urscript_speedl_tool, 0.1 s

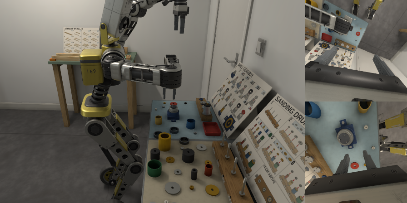R 95 514 1142, 0 100 -1, -100 0 5, 41. L 140 160 1230, 0 100 0, -15 0 99, 110. Base. Camera 613, 0 43 90, 100 0 0

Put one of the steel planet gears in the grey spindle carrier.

speedl(in_tool([-0.164, 0.079, 0.041, 0.00, 0.00, -0.04]), a=5) # right
rq_move(159) # right
speedl(in_tool([0.000, 0.000, 0.000, 0.00, 0.00, 0.00]), a=5) # left
rq_move(0) # left
set_base([0.000, 0.000, 0.00])
